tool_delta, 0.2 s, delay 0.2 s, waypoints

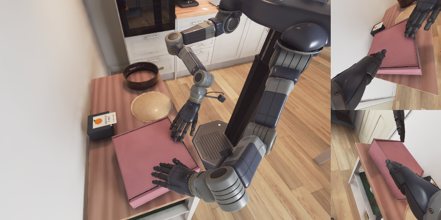R 89 626 454, -1 100 -1, -59 -1 -81, 31, tips 56 104 74, 27 144 97, 4 156 98, -18 145 97, -40 123 86. L 35 576 180, 3 100 -1, 82 -3 -57, 29, tips 56 -104 74, 26 -142 99, 4 -153 102, -18 -145 97, -40 -123 85. Base. Camera 694, -3 74 67, 100 4 0

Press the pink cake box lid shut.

R497498495501500500499t500500500i500500499m500495506r500500501 L500500500500500500501t500500500i501498497m500500500r500501501l500500500 B500500500
